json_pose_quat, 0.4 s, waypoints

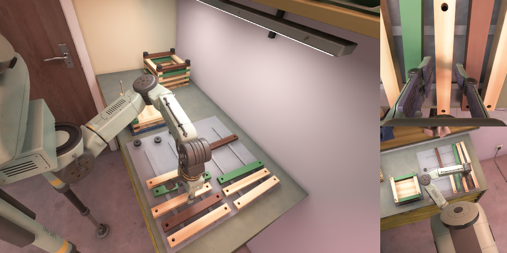R 543 -221 56, 0 0 -100, -2 -100 0, 38. Base. Camera 357 -448 674, 41 59 -69, 87 -49 10
{"arm": {"position": [0.543, -0.221, 0.056], "rotation": [0.001, -1.000, 0.011, 0.001], "gripper": 0.038}, "base": [0.000, 0.000, 0.000]}

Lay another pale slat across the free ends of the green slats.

{"arm": {"position": [0.543, -0.221, 0.032], "rotation": [0.001, -1.000, 0.004, 0.001]}}
